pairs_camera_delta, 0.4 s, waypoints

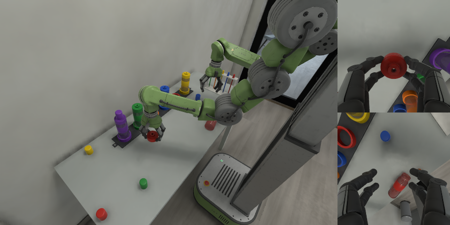R 254 -148 1031, -7 78 62, 100 3 8, 72, tips 19 -44 147, 18 43 147, -18 44 146, -18 -44 147. L -81 115 833, -2 72 69, -96 -22 20, 42, tips 19 29 146, 18 -29 146, -18 -26 146, -18 26 146. Base. Camera 1507, 2 -73 -69

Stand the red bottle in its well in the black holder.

R: position x=+19 y=+94 z=-36 rotation rx=-4.5 ry=+16.7 rz=+13.5 grip=+1 thumb thumb_x=+0 thumb_y=+0 thumb_z=+0 index index_x=+0 index_y=+0 index_z=+0 ring ring_x=+0 ring_y=-1 ring_z=+0 | L: position x=+0 y=+0 z=+0 grip=-15 thumb thumb_x=-1 thumb_y=-27 thumb_z=-10 index index_x=+2 index_y=+40 index_z=-18 middle middle_x=+2 middle_y=+35 middle_z=-15 ring ring_x=+2 ring_y=-34 ring_z=-15 | base forward=+0 left=+0 turn_left=+0.0
